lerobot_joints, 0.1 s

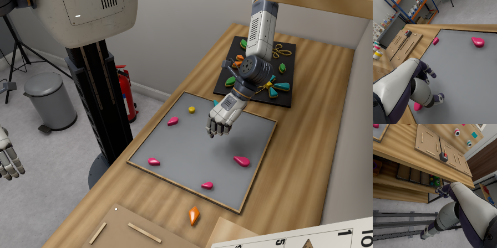R joints 81 124 -147 141 -15 -27 75, 190 -370 85, 0 0 -100, 100 0 0, 96, tips 15 -12 123, 21 106 124, 4 106 125, -13 107 122, -28 104 102. L joints 76 53 -110 97 116 -38 -68, 457 183 65, 0 0 -100, 2 100 0, 28, tips 15 -17 124, 15 -77 125, 7 -44 75, -10 -40 66, -21 -39 59. Torso joints 783. Base. Camera 876 -247 724, -56 40 -73, 60 80 -2
{"right_j1.pos": 80.5, "right_j2.pos": 124.4, "right_j3.pos": -146.6, "right_j4.pos": 140.9, "right_j5.pos": -15.1, "right_j6.pos": -27.5, "right_j7.pos": 75.1, "right_grip.pos": 100, "right_thumb_x.pos": 14.9, "right_thumb_y.pos": -12.0, "right_thumb_z.pos": 123.1, "right_index_x.pos": 21.1, "right_index_y.pos": 105.7, "right_index_z.pos": 124.2, "right_middle_x.pos": 3.9, "right_middle_y.pos": 106.3, "right_middle_z.pos": 125.3, "right_ring_x.pos": -12.5, "right_ring_y.pos": 106.7, "right_ring_z.pos": 121.6, "right_little_x.pos": -28.1, "right_little_y.pos": 104.4, "right_little_z.pos": 102.2, "left_j1.pos": 76.0, "left_j2.pos": 52.9, "left_j3.pos": -110.3, "left_j4.pos": 97.4, "left_j5.pos": 116.0, "left_j6.pos": -38.0, "left_j7.pos": -68.5, "left_grip.pos": 29, "left_thumb_x.pos": 14.9, "left_thumb_y.pos": -17.0, "left_thumb_z.pos": 124.2, "left_index_x.pos": 15.3, "left_index_y.pos": -76.7, "left_index_z.pos": 125.3, "left_middle_x.pos": 6.5, "left_middle_y.pos": -43.7, "left_middle_z.pos": 74.6, "left_ring_x.pos": -10.2, "left_ring_y.pos": -40.1, "left_ring_z.pos": 66.1, "left_little_x.pos": -21.2, "left_little_y.pos": -39.3, "left_little_z.pos": 59.4, "t1.pos": 783.3, "forward.pos": 0.0, "left.pos": 0.0, "turn_left.pos": 0.0}

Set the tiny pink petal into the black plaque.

{"right_j1.pos": 80.3, "right_j2.pos": 124.5, "right_j3.pos": -146.3, "right_j4.pos": 141.0, "right_j5.pos": -15.0, "right_j6.pos": -27.3, "right_j7.pos": 75.1, "right_grip.pos": 100, "right_thumb_x.pos": 14.9, "right_thumb_y.pos": -12.0, "right_thumb_z.pos": 123.1, "right_index_x.pos": 21.1, "right_index_y.pos": 105.6, "right_index_z.pos": 124.3, "right_middle_x.pos": 3.9, "right_middle_y.pos": 106.3, "right_middle_z.pos": 125.3, "right_ring_x.pos": -12.6, "right_ring_y.pos": 106.7, "right_ring_z.pos": 121.6, "right_little_x.pos": -28.2, "right_little_y.pos": 104.3, "right_little_z.pos": 102.2, "left_j1.pos": 75.9, "left_j2.pos": 42.1, "left_j3.pos": -107.9, "left_j4.pos": 86.8, "left_j5.pos": 121.0, "left_j6.pos": -45.3, "left_j7.pos": -76.2, "left_grip.pos": 29, "left_thumb_x.pos": 15.6, "left_thumb_y.pos": -16.9, "left_thumb_z.pos": 124.1, "left_index_x.pos": 15.3, "left_index_y.pos": -76.7, "left_index_z.pos": 125.3, "left_middle_x.pos": 6.5, "left_middle_y.pos": -43.8, "left_middle_z.pos": 74.7, "left_ring_x.pos": -10.3, "left_ring_y.pos": -40.0, "left_ring_z.pos": 66.0, "left_little_x.pos": -20.8, "left_little_y.pos": -39.3, "left_little_z.pos": 59.5, "t1.pos": 782.3, "forward.pos": -0.1, "left.pos": 0.2, "turn_left.pos": 0.0}
